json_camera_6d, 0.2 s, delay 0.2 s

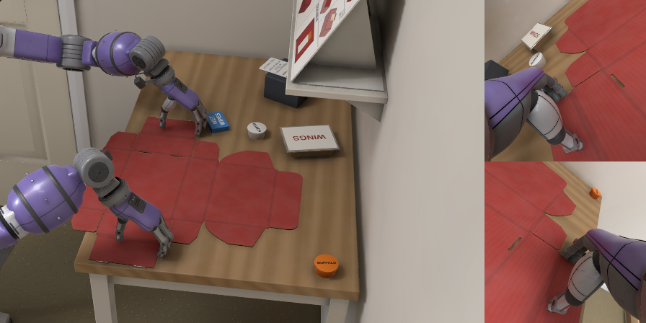R -219 171 1517, -15 76 63, 98 19 -1, 80, tips 15 0 124, 21 94 125, 4 95 125, -12 95 122. L -164 -91 1847, -14 76 63, -98 -20 1, 80, tips 15 0 124, 21 -94 125, 4 -95 125, -12 -95 122. Base. Camera 1892, 4 -78 -63
{"right": {"position": [-0.219, 0.171, 1.517], "rotation": [0.130, -0.616, 0.777, 0.981, 0.194, -0.010], "gripper": 0.080, "thumb": [0.015, 0.000, 0.124], "index": [0.021, 0.094, 0.125], "middle": [0.004, 0.095, 0.125], "ring": [-0.012, 0.095, 0.122]}, "left": {"position": [-0.164, -0.091, 1.847], "rotation": [-0.132, 0.616, -0.777, -0.981, -0.195, 0.012], "gripper": 0.080, "thumb": [0.015, 0.000, 0.124], "index": [0.021, -0.094, 0.125], "middle": [0.004, -0.095, 0.125], "ring": [-0.012, -0.095, 0.122]}, "base": [0.000, 0.000, 0.000]}

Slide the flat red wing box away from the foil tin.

{"right": {"position": [-0.249, 0.168, 1.519], "rotation": [0.099, -0.619, 0.779, 0.985, 0.173, 0.013], "gripper": 0.080, "thumb": [0.015, 0.000, 0.124], "index": [0.021, 0.093, 0.125], "middle": [0.004, 0.094, 0.125], "ring": [-0.012, 0.095, 0.122]}, "left": {"position": [-0.205, -0.096, 1.851], "rotation": [-0.101, 0.619, -0.779, -0.985, -0.174, -0.011], "gripper": 0.080, "thumb": [0.015, 0.000, 0.124], "index": [0.021, -0.093, 0.125], "middle": [0.004, -0.095, 0.125], "ring": [-0.012, -0.094, 0.122]}, "base": [0.000, 0.000, 0.000]}
